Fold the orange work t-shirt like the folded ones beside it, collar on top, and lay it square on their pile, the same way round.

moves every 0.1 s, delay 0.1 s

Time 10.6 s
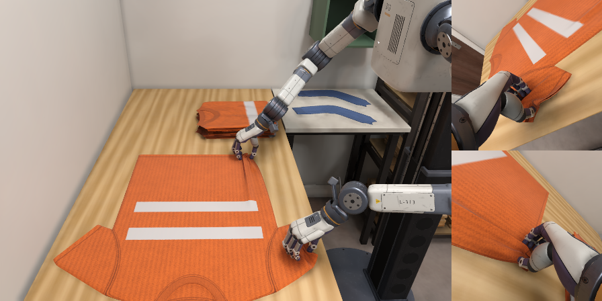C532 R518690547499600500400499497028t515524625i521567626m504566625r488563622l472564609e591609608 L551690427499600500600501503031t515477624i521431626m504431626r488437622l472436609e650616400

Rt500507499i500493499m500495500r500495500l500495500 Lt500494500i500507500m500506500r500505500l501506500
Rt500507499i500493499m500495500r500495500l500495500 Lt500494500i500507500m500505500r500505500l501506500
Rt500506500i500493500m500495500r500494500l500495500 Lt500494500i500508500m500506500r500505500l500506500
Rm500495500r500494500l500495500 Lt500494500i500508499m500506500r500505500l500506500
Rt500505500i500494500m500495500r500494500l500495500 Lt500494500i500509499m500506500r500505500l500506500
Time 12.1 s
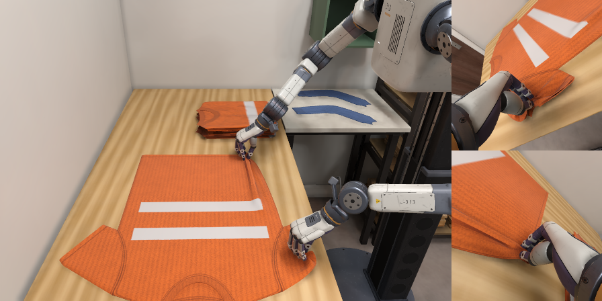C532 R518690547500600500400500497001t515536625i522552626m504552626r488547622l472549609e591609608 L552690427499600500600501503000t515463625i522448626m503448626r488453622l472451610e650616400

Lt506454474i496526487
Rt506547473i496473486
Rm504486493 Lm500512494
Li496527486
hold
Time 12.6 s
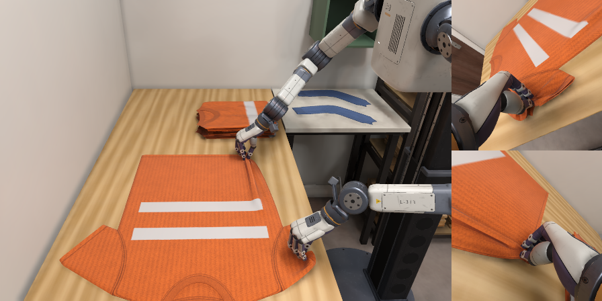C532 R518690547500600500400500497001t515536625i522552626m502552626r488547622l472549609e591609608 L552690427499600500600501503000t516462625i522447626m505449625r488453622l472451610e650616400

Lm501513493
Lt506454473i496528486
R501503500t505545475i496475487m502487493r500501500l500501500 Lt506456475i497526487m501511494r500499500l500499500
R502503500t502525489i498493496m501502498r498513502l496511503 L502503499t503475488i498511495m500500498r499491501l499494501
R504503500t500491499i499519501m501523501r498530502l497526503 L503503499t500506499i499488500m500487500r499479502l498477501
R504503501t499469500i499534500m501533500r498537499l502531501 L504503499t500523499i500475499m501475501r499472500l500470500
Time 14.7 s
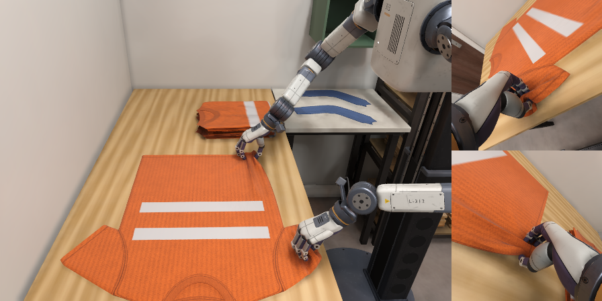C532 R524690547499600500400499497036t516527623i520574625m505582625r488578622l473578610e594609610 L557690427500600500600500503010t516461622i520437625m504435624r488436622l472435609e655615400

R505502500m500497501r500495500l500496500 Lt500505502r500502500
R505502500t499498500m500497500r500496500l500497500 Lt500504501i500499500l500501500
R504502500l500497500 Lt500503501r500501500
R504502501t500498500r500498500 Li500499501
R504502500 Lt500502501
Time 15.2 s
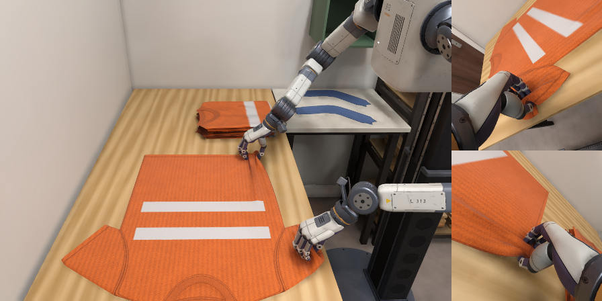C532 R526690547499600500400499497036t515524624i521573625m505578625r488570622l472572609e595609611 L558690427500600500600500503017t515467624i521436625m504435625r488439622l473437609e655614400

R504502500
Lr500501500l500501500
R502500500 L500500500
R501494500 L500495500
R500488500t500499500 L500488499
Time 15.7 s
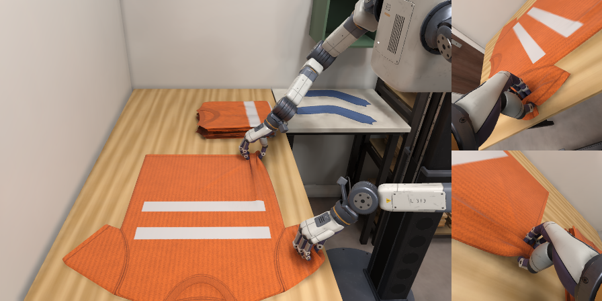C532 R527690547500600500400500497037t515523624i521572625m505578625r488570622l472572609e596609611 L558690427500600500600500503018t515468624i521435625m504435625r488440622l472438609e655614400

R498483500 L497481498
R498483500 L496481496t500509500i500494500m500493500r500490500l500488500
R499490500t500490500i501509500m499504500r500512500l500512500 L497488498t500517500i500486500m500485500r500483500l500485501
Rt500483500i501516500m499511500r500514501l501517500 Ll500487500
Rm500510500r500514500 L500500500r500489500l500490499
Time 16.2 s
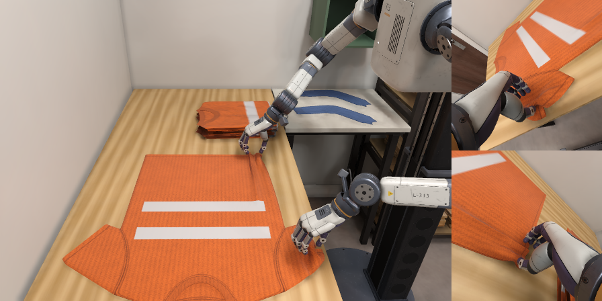C532 R527683547500600500400500497046t515517624i521577625m504580625r488576622l472579610e595607613 L557683426500600500600500503040t515480624i521425625m504425625r488428622l472426610e655612396

Rt500492500i500508500r500510499
Rl500502500
Rt500505500i500495500m500495500r500497500l499498500 L499500499t500504500i500497500m500497500r500496500l500496500
R498499500i500495500l499496500e496498501 L494497495
R495498500t500503500i499500500m499500500l500496500e494497500 L488494490
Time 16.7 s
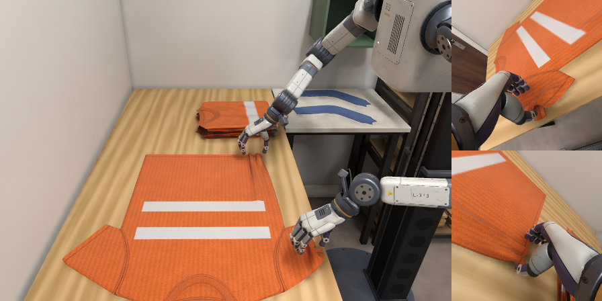C532 R527683547500600500400500497062t515508624i521585625m504585625r488586622l473586610e595607613 L557683426500600500600500503053t515487624i521420625m504419625r488419622l472417609e655612396

R493498500t500509500i500497500m500499500l500500499 L482491485i500499500
R492499500t500501500i500499500l499505498 L479491482
R491498500t500505500i500496500m500497500l499504498 L476491479
R490498500t500497500i500499500 L473492477
R490498500i500501500m500499500 L471494475
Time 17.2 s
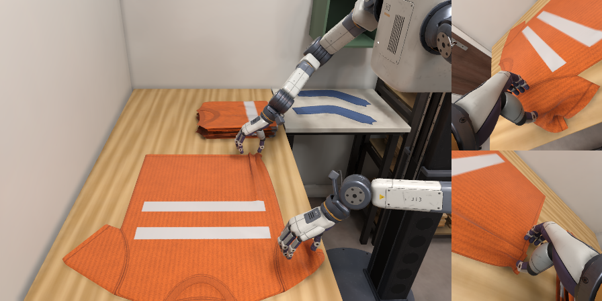C532 R522682547500600500400500497053t515514624i521581625m504582625r488583622l474582611e592606613 L545678416500600500600500503056t515489624i521418625m504418625r488417622l472415609e645609389

R490499500i500501500 L469497475
R489500501 L469500474
R489500501 L469502474
R489500500 L470504475
R490501500 L472506477
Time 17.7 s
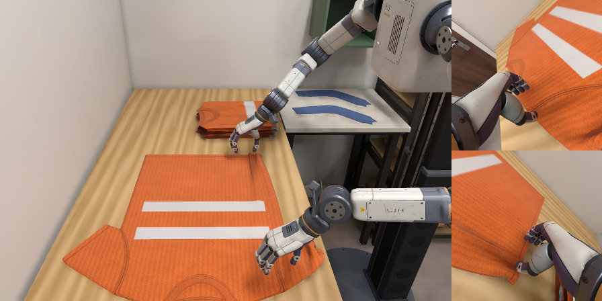C532 R517682547500600500400500497056t515512624i521582625m504582625r488583622l474582611e590606611 L531678405500600500600500503056t515489624i521418625m504418625r488417622l472415609e634608385

R491502500 L474508478
R492501500 L476508480
R493501500 L479509484
R494501500 L483508486
L489505491
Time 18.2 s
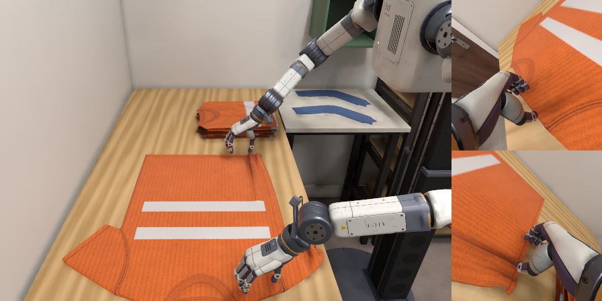C532 R513683547500600500400500497056t515512624i521582625m504582625r488583622l474582611e588607609 L518682394500600500600500503056t515489624i521418625m504418625r488417622l472415609e620608386

R499500500
R500500500
L501500500
hold
R500501500t500503500i500499500m500499500r500497500l499500498 L500501500t500496500i500502500r500503500l500503500
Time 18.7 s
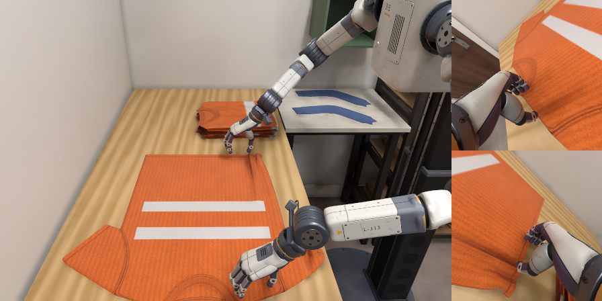C532 R512683547500600500400500497056t515512624i521582625m504582625r488583622l474582611e587607609 L517683393500600500600500503056t515489624i521418625m504418625r488417622l472415609e619608386

R501503500t500512500i500494500m500497500 L500503500t500487499i500506500m500503500
R502506500t500505500i500498500m500499500 L501506501t500495500i500502500m500501500
R502508500t501513498i500493499m500495499 L501508501t501487498i500507499m500505499
R502508500t500495500i500501500m500499500 L501508500t500505500i500499500m500501500
R502509500i500501500 L501509500
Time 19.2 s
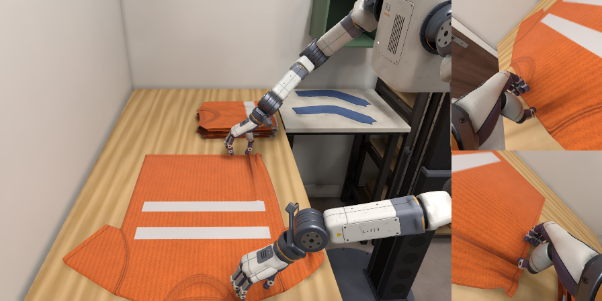C532 R513685547500600500400500497040t516523623i521576625m504578625r488580622l473582609e588607608 L517685393500600500600500503039t516477623i521424625m504421624r488420622l472419609e619609387

R502509500 L501509501
R503509501 L501509501
R503509501 L501508501
R502508501 L501507501
R501505500 L501505500
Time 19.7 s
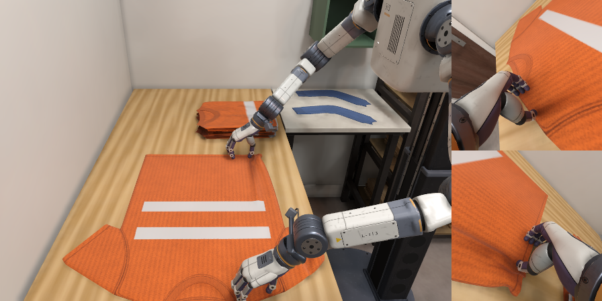C532 R514690547500600500400500497050t515514624i521579625m504579625r488580622l473582609e589609607 L518690394500600500600500503049t515485624i521421625m504421625r488420622l472419609e618610389

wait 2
L500503500
Lm500500501
Rt500505500i500496500m500495500r500495500l500495500 Lt500495501i500505500m500504501r500505500l500505500
Ri500495500
Ri500495500m500495500r500495500l500495500 Li500505500m500505500r500505500l500505500
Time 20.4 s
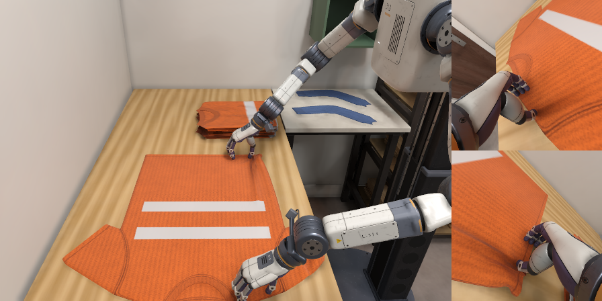C532 R514690547500600500400500497047t515515624i521577625m504577625r488578622l473579609e589609607 L518690394499600500600501503045t515483624i521423625m504422625r488423622l472421609e618611389

Rt500504500i500495500m500495500r500494500l500495500 Lt500495500i500505500m500505500r500505500l500505500
Rt500504500i500495500m500495500r500494500l500495500 Lt500495500i500505500m500505500r500505500l501505500
Rt500504500i500495500m500495500r500494500l500495500 Lt500495500i500505500m500505500r500505500l501505500
Rt500499500i500495500m500495500r500494500l500495500 Lt500494500i500505500m500505500r500505500l500505500
Ri500495500m500495500r500494500l500495500 Lt500494500i500505500m500505500r500505500l500505500
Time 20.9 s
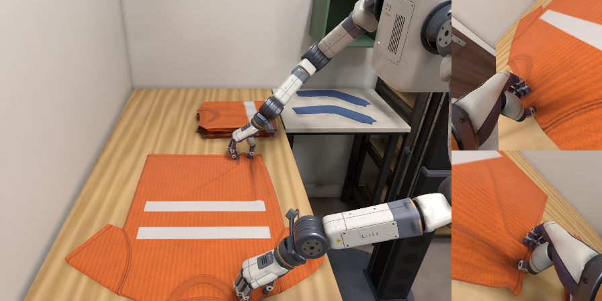C532 R515690547500600500400500497037t515518624i521570625m504570625r488569622l473571609e589609607 L518690394499600500600501503033t515477625i521429626m504429625r488431622l473429609e618611389

Ri500495500m500495500r500494500l500495500 Lt500494500i500506500m500505500r500505500l500505500
Ri500495500m500495500r500494500l500495500 Lt500494500i500506500m500505500r500505500l500505500
Ri500494500m500495500r500494500l500495500 Lt500494500i500506500m500505500r500505500l500505500
Ri500494500m500495500r500494500l500495500 Lt500493500i500506500m500505500r500505500l500505500
Ri500494500m500495500r500494499l500495500 Lt500493500i500507500m500505500r500505500l500505500
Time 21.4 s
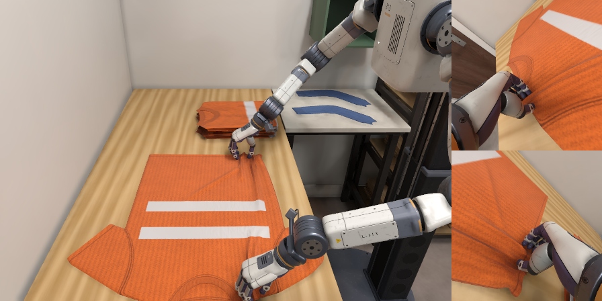C532 R514690547500600500400500497031t515517624i521563626m504563625r488559622l472563609e589609607 L517690394499600500600501503018t515469625i521437626m504437626r488439622l472437609e618611389

Ri500494500m500495500r500494499l500495500 Lt500493499i500507499m500506499r500505500l500505500
Ri500493499m500495500r500494500l500495500 Lt499492499i500508499m500506499r500506500l500505500
Ri500493499m500495500l500495500 Lt499493499i500507499m500505500r500506500l500506500
Ri500494500m500495500r500495500l500495500 Lt500494499m500505500r500506500l500506500
Ri500495500m500495500r500496500l500495500 Lt500496500i500505500m500505500r500506500l501506500
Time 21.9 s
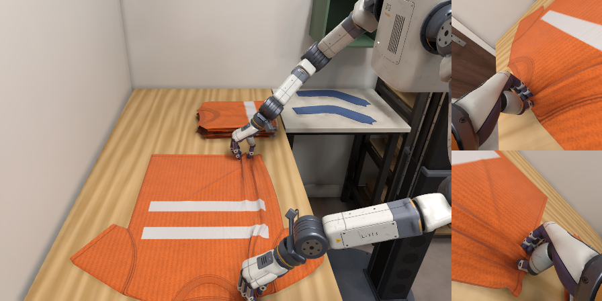C532 R514690547500600500400500497023t515517624i521554625m504555625r488551622l472555609e589609607 L517690394499600500600501503004t515463625i521444626m504443626r488447622l472446609e618611389

Ri500494499m500495500l500495500 Lt500497499i500502499m500506499r500505500
Ri500494498m500495500l500496500 Li500501499m500506499
Rt500511499m500499499 Lt500494498i499502499m500502499
Rt502528494i498489495m500495497 Lt501478493i499512496m500505497
Rt504542486i497483491m501492495 Lt504463484i498519492m500509495
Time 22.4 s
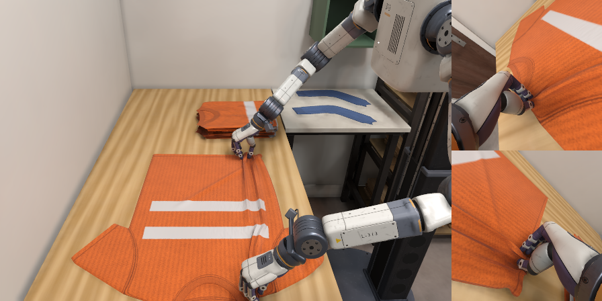C532 R514690547500600500400500497012t515521624i521546624m504549625r488547622l472549609e589609607 L517690394499600500600501503003t515465626i521448626m504447626r488453622l473451609e618611389

Rt505540482i498480489m501489494 Lt506452473i497526487m501513493
Rt505538482m501489495
Ri497479488
Rt505539481m500489495
hold
Rt505540480
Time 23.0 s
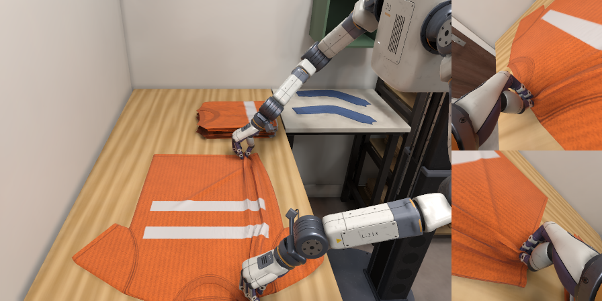C532 R515690547500600500400500497000t516531623i521546624m505545625r488547622l472549609e589610607 L518690394499600500600501503000t516462626i522448626m506447626r488453622l473451609e618611389

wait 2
R499497501e497496503 L500498500
R499492501t505540480 L500493500
R499486501 L500487499
R500483501 L501483498
R500479501500500501500 L501479498
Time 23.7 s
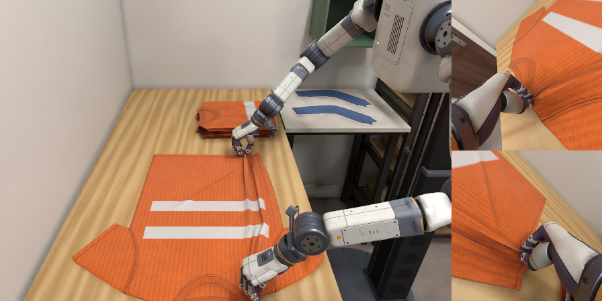C532 R514686548500600500400500497000t516532623i521547625m505546625r488547622l472549609e589608608 L518686393500600500600500503000t516462626i522448626m506447626r488453622l473451609e619610388

R500479501 L501479499500500501500
R500478501500500502500 L500478499500500502500
R499477501500500502500 L500478500500500502500
R499477501500500503500 L499476499500500503500
R499477501 L500477500
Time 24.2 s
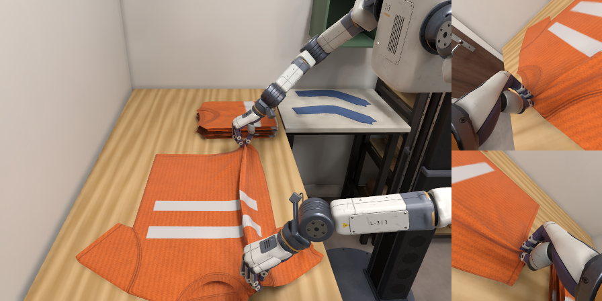C532 R514674548496600500400496497000t516532623i521547625m505546625r488547622l472549609e589604613 L518674393497600500600503503000t516462626i522448626m506447626r488453622l473451609e622605383

R500479500500500502500e498491508 L499478499500500502500
R499479501500500502500 L499480499500500502500
R498482501500500502500 L499482499500500502500
R498483501500500502500 L499483499500500502500
R499486500 L499486500500500502500
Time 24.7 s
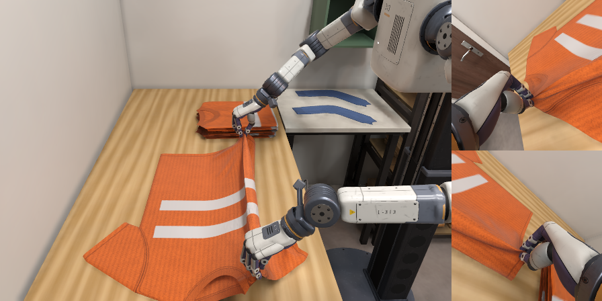C532 R513665549493600500400493497000t516532623i521547625m505546625r488547622l472549609e589601616 L517665393493600500600507503000t516462626i522448626m506447626r488453622l473451609e624602380

R499489500500500501500 L500489500
R499494500 L500493500
hold
hold
hold
hold
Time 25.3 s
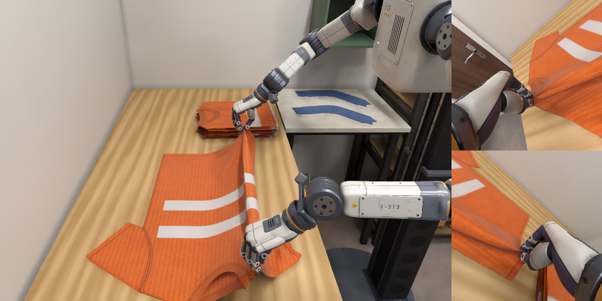C532 R513661549492600500400492497000t516532623i521547625m505546625r488547622l472549609e589599617 L517661393492600500600508503000t516462626i522448626m506447626r488453622l473451609e625600378

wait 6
R500493500500500501500 L500493500500500501500
R500486500 L500487500
R500480500 L500481499500500501500e502488492
R501480501500500501500 L501480499500500501500
R501477501 L501477499
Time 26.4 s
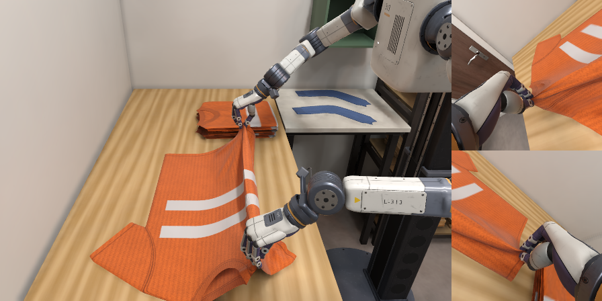C532 R513655548491600500400491497000t516532623i521547625m505546625r488547622l472549609e588598618 L517655393490600500600510503000t516462626i522448626m506447626r488453622l473451609e626598377

R501477501500500501500 L501476500500500501500
R500474500 L500473500
R500473500500500501500 L500473500500500501500
R500470500500500502500e495487507 L500471499500500502500
R500469501 L501470499
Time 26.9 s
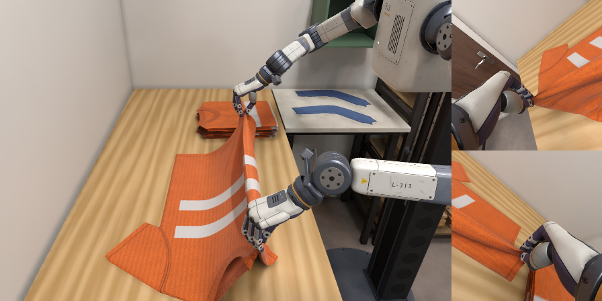C532 R513643549488599500401488497000t516532623i521547625m505546625r488547622l472549609e588594620 L517643393488599500599512503000t516462626i522448626m506447626r488453622l473451609e627591373

R500468501500500502500 L501468499500500502500
R500468501 L500466500
R500466500500500502500 L501465500500500501500
R500465500 L501465500500500502500
R501464500500500502500 L501465499
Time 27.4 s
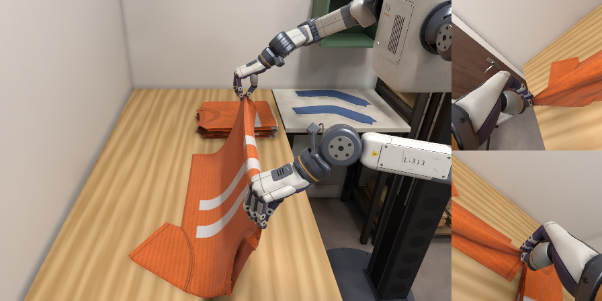C532 R513626549485599500401485497000t516532623i521547625m505546625r488547622l472549609e585588623 L517626392486599499599514503000t516462626i522448626m506447626r488453622l473451609e627583369

R501463501 L501464499500500502500
R501463501500500502500 L501462500
R500463500e491485503 L501463500500500501500
R501463500500500502500 L502463500500500502500
R502463500 L503463500500500502500
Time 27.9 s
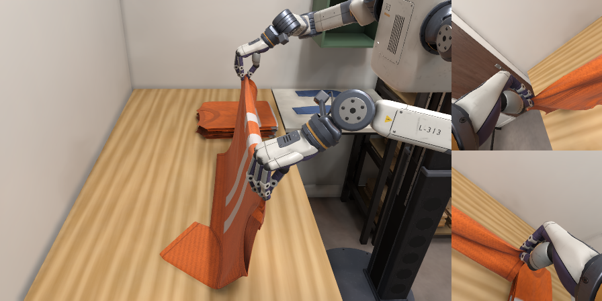C532 R513606549482598500402482498000t516532623i521547625m505546625r488547622l472549609e581581624 L518605392482598499598518503000t516462626i522448626m506447626r488453622l473451609e628571364

R505463500500499501500 L505464500
R506462500500499502500 L506463500500500501500
R506464500 L507464500500500502500
R507465500500500501500 L507465500
R507466500500500501500 L507466500500500501500
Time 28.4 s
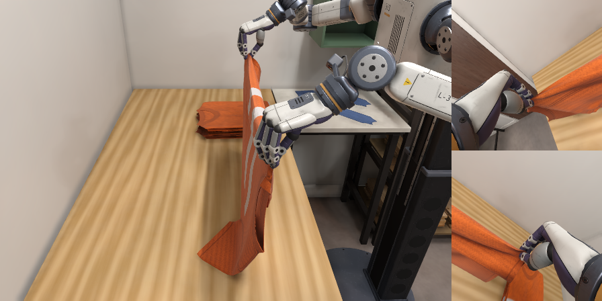C532 R515589549479598500402479497000t516532623i521547625m505546625r488547622l472549609e577576624 L520589392479598499598521503000t516462626i522448626m506447626r488453622l473451609e629567363

R508467500500500502500 L508467500500500501500
R508469501e493484501 L509468500500500502500
R509469501500500501500 L509469500
R509471501500500501500 L509471500500500501500
R509472500 L508472500500500501500
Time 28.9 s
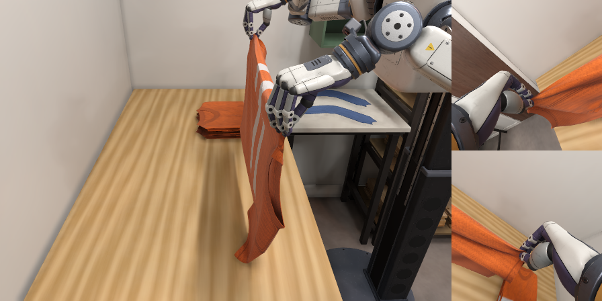C532 R520572549477597500403477497000t516532623i521547625m505546625r488547622l472549609e573568624 L524572392477597499597523503000t516462626i522448626m506447626r488453622l473451609e628566363

R508474500500500501500 L508474500
R508476500500500501500 L507476500500500501500
R507478500e496482501 L507478500
R507479501500500501500e499478503 L507479500500500501500
R506481501e501476504 L507481500
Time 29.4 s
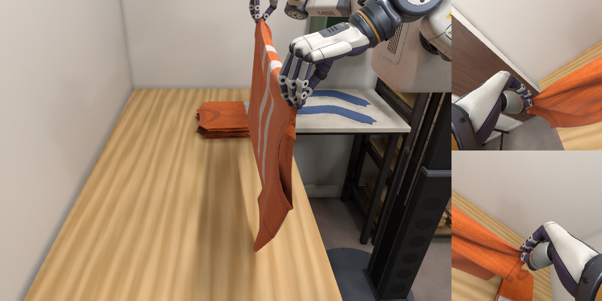C532 R524559549475597500403475497000t516533623i521547625m505546625r488547622l472549609e570559623 L528559392475597500597525503000t516462626i522448626m506447626r488453622l473451609e627562363

R506484501e503479506 L506484500
R504490500e502486504 L503490500500501501500
Re501493501 L501496500
R500500500500500500500 L500500500500500500500
hold
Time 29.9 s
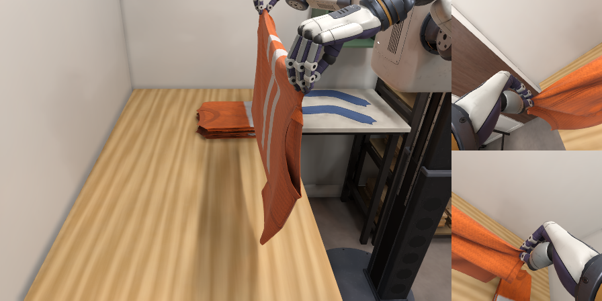C532 R526555549475597500403475497000t516533623i521547625m505546625r488547622l472549609e570553624 L530554393474597500597526503000t516462626i522448626m506447626r488453622l473451609e627561362

hold
hold
hold
hold
hold
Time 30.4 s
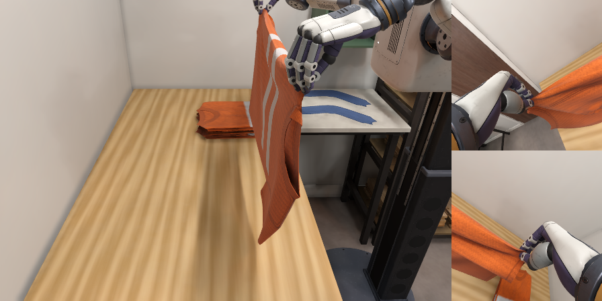C532 R526555549474597499403474497000t516533623i521547625m505546625r488547622l472549609e570553624 L530555393474597500597526503000t516462626i522448626m506447626r488453622l473451609e627561362

hold
hold
Le495506501
L501500500
R506501500e504496503 L506501500e494517503
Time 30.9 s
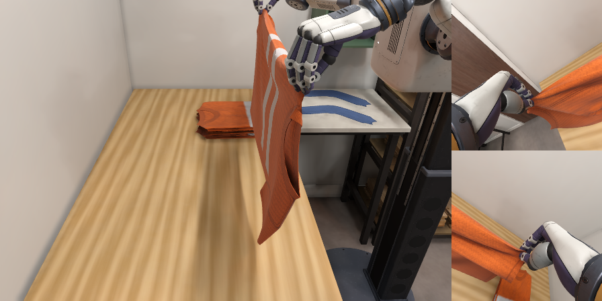C532 R526555549474597499403474497000t516533623i521547625m505546625r488547622l472549609e570553624 L530555393474597500597526503000t516462626i522448626m506447626r488453622l473451609e626562362

R514502500e508490507 L514503500
R519504501e510492509 L519504501
R520506501e509496508 L520505501
R516507501 L516507501
R511508501 L512509500
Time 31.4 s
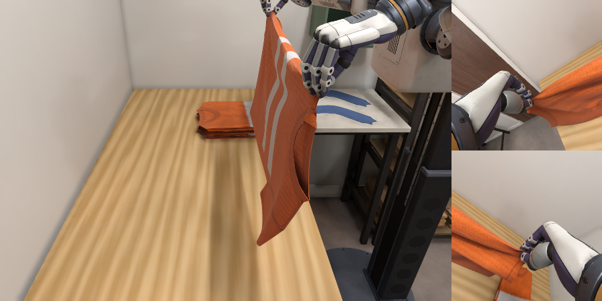C532 R533557549474597499404474497000t516533623i521547625m505546625r488547622l472549609e574550627 L537557393474597500596526503000t516462626i522448626m506447626r488453622l473451609e625573365

R506506500 L506511500
R502503500 L501513500
L499510500
hold
hold
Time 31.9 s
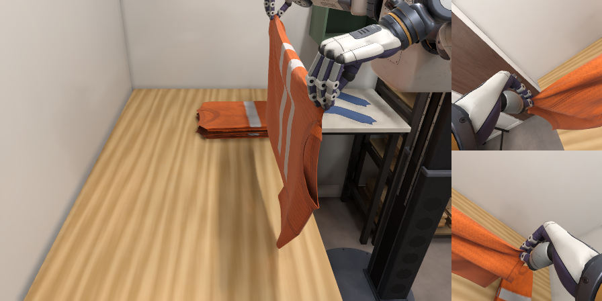C532 R535559550474597499403474497000t516533623i521547625m505546625r488547622l472549609e575551628 L539562393474597500597526503000t516462626i522448626m506446626r488453622l473451609e626581368

hold
hold
hold
hold
hold
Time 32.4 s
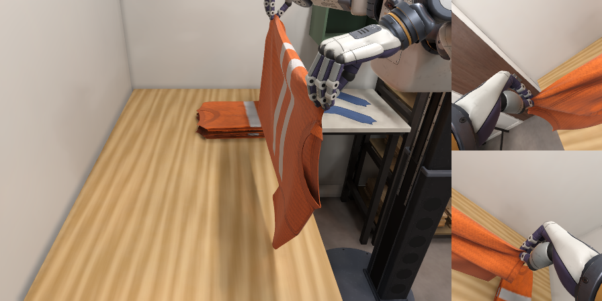C532 R535559550474597499403474497000t516533623i521547625m505546625r488547622l472549609e575551628 L539562393474597500597526503000t516462626i522448626m506446626r488453622l473451609e626581368

hold
hold
hold
hold
hold
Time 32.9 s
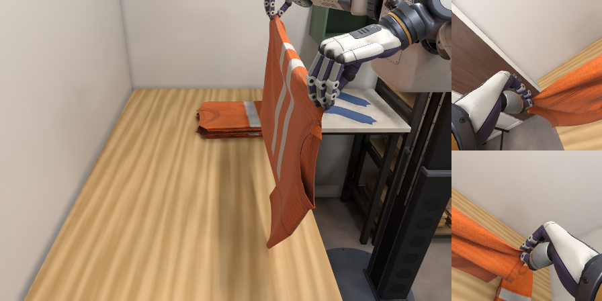C532 R535559550474597499403474497000t516533623i521547625m505546625r488547622l472549609e575551628 L539562393474597500597526503000t516462626i522448626m506446626r488453622l473451609e626581368

hold
hold
hold
hold
hold
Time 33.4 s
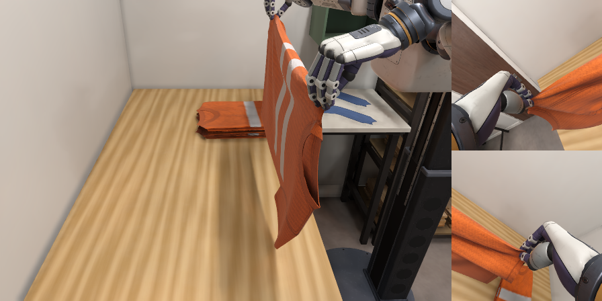C532 R535559550474597499403474497000t516533623i521547625m505546625r488547622l472549609e575551628 L539562393474597500597526503000t516462626i522448626m506446626r488453622l473451609e626581368

hold
hold
hold
hold
hold
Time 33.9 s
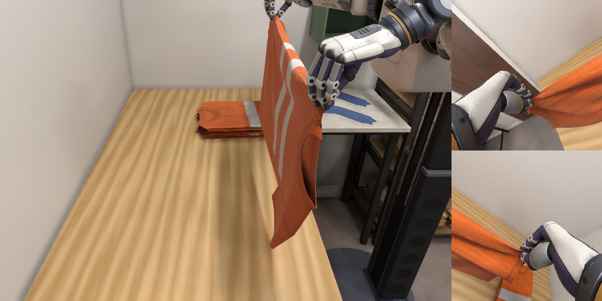C532 R535559550474597499403474497000t516533623i521547625m505546625r488547622l472549609e575551628 L539562393474597500597526503000t516462626i522448626m506446626r488453622l473451609e626581368

hold
hold
hold
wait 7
R496504500 L495503500
R492508500 L490506499
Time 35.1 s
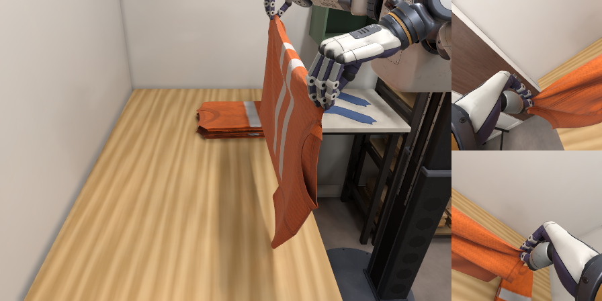C532 R535559550474597499403474497000t516533623i521547625m505546625r488547622l472549609e575551628 L539562393474597500597526503000t516462626i522448626m506446626r488453622l473451609e626581368

R488511500 L486508499
R486512500 L485508499
R485512500 L484509499499500500500
R485513500 L483510500
R484513500 L482511499
